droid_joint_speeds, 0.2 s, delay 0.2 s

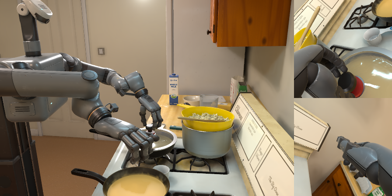R joints 110 121 -115 127 -143 62 -96, 504 -467 1165, 31 -26 -91, 71 -58 41, 0, tips 66 95 79, 27 81 104, 6 85 110, -16 79 105. L joints 46 55 -56 125 47 -64 38, 524 44 1058, 0 0 -100, -78 63 0, 44, tips 17 -16 124, 26 -77 125, 6 -77 124, -13 -40 65. Torso joints 770. Base. Camera 568 -1065 1507, -5 96 -28, 100 4 -3

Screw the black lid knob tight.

[0.00, 0.00, 0.00, 0.01, 0.00, 0.01, 0.00, 1.00, 0.000, 0.000, 0.000, 0.000, 0.000, 0.000, 0.000, 0.000, 0.000, 0.000, 0.000, 0.000, 0.06, -0.45, -0.12, -0.14, -0.48, -1.00, 1.12, 0.54, 0.000, 0.000, 0.000, 0.000, 0.000, 0.000, 0.000, 0.000, 0.000, 0.000, 0.000, 0.000, 0.000, 0.000, 0.000, 0.00]
